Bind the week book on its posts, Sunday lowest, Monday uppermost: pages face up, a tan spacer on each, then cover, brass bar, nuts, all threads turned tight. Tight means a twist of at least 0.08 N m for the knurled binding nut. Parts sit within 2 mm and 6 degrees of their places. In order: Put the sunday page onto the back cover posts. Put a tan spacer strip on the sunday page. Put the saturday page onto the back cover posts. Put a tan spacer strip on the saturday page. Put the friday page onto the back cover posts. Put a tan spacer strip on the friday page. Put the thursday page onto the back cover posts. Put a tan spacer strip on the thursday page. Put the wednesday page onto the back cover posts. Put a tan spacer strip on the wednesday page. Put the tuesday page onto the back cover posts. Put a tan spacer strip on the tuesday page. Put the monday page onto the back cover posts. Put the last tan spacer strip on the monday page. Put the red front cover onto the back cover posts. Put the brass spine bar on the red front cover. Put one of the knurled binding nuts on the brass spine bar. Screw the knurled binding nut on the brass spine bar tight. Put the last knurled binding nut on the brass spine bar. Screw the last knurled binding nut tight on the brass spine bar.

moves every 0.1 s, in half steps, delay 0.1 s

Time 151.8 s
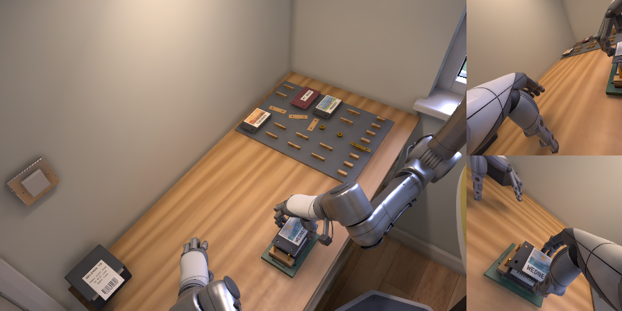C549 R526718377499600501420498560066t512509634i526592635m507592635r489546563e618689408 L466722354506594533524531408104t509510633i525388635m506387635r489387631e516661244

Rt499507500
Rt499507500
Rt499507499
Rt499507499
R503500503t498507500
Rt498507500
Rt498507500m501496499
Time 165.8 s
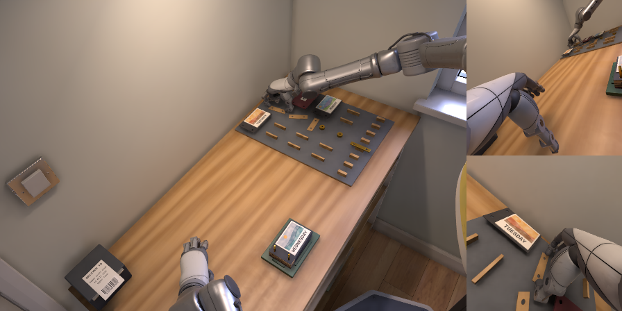C549 R525734519500600500415500552037t513514627i516587628m507547578r490544569e618648467 L466722354506594533524531408104t509510633i525388635m506387635r489387631e516661244

Rt501507498m500500497r500500497
Rt500507498m500500497r500500497
Rt500507499i500493498m500500497r500500497
R502496496m500500497r500501497
R502492496
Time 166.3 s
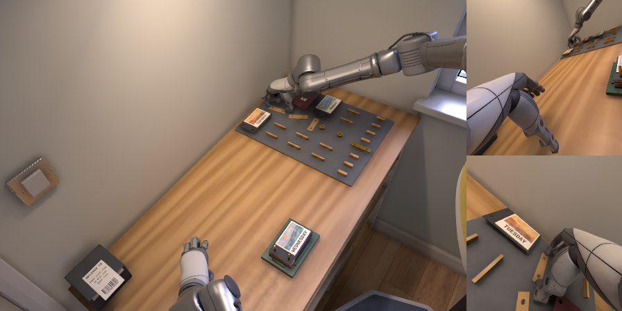C549 R525734519500600500415500552037t513514627i516587627m507547573r490544564e618648467 L466722355506594533524531408104t509510633i525388635m506387635r489387631e516661244

R501486499t501507499m500501497r500501498
R501482499
R501478499
R501478499
R500482497
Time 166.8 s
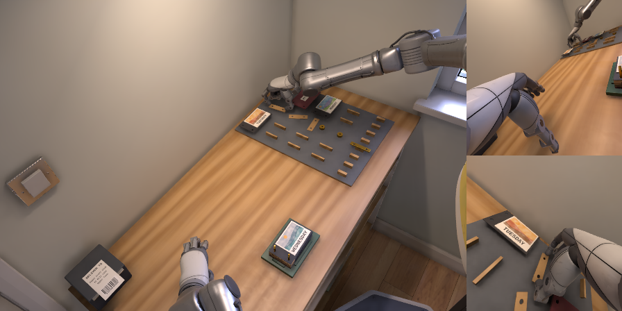C549 R525731519500600500415500552038t513513627i516587627m507548570r490545562e620646468 L466722355506594533524531408104t509510633i525388635m506387635r489387631e516661244

R502490496
hold
hold
R500488497
R500478497
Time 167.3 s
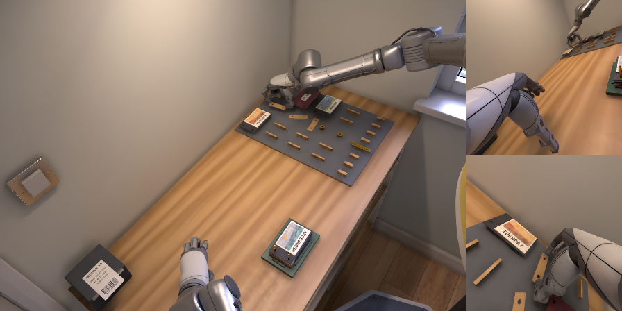C549 R525729519500600500415500552038t513513627i516587627m507548570r490545562e621645469 L466722355506594533524531408104t509510633i525388635m506387635r489387631e516661244

R503466494
R502460487
R501456466500502500500
R500456445
R498468419
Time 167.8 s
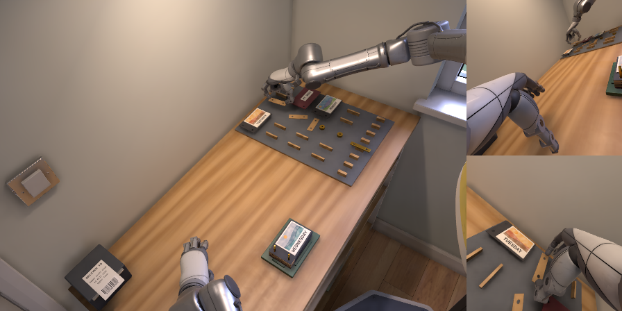C549 R525719512500600500415500553038t513513627i516587627m507548570r490545562e627642470 L466722355506594533524531408104t509510633i525388635m506387635r489387631e516661244

R496482399
R496492391500502500500e518528481
R497494390
R498496387499502499500
R496494388
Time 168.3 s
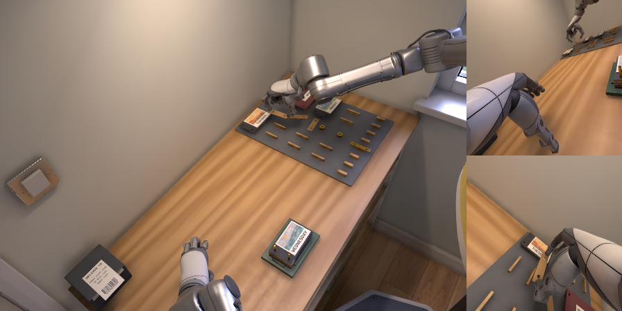C549 R524716487500600501416499554038t513513627i516587627m507548570r490545562e633650464 L466722355506594533524531408104t509510633i525388635m506387635r489387631e516661244

R497494390497502500500
R496494388499502501500
R496494388500502500500e487540469
R497494390
R496494391
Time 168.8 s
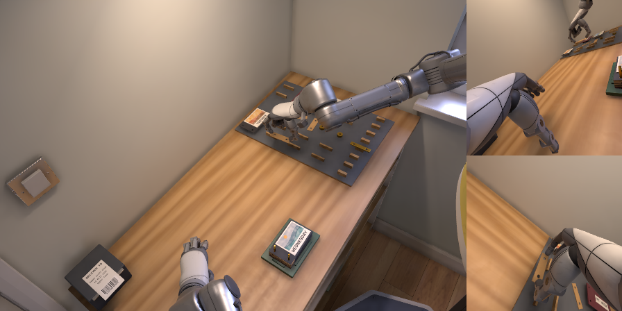C549 R523714457499600501417499556038t513513627i516587627m507548570r490545562e632661456 L466722354506594533524531408104t509510633i525388635m506387635r489387631e516661244

R496494391499502499500
R497494390
R497494390500502500500e466542452
R497494390500502500500e463540449
R496494391e461542444
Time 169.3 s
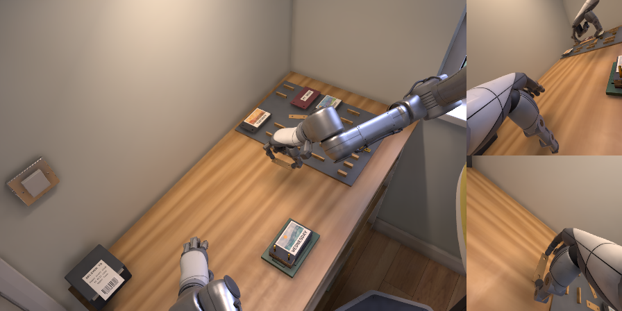C549 R522713427500600501418499558038t513513627i516587627m507548570r490545562e625673442 L466722354506594533524531408104t509510633i525388635m506387635r489387631e516661244

R496494391e459540439
R497494390499502499500e458538435
R497494390e457534431
R496494391500502500500e455532429
R497496392500502500500e457528428
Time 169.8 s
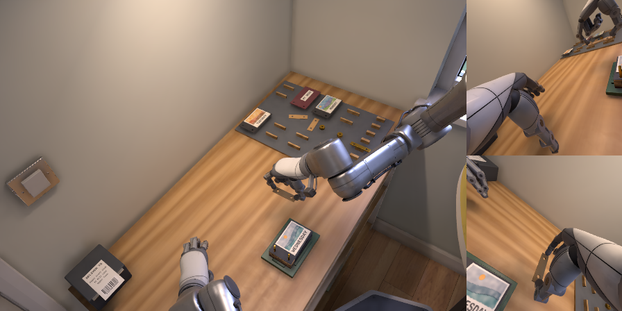C549 R520712398500600500419500559038t513513627i516587627m507548570r490545562e614683424 L466722354506594533524531408104t509510633i525388635m506387635r489387631e516661244

R499496394e458524427
R497496404500502500500e464518430
R497500415e468512437
R496510438e477508456
R494520459e485504470
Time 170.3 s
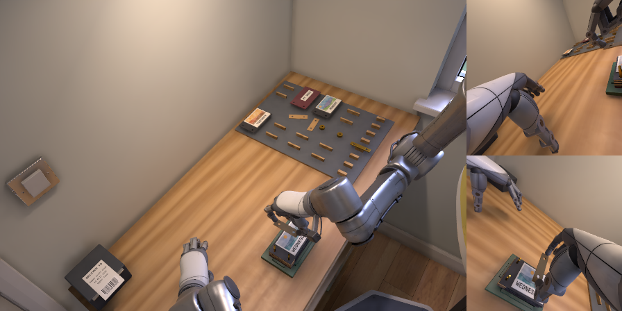C549 R519712371500600501420499560038t513513627i516587627m507548570r490545562e606688407 L466722354506594533524531408104t509510633i525388635m506387635r489387631e516661244

R495520477e492502483
R495516489e495500491
R497512494e497500497
R500506497
hold
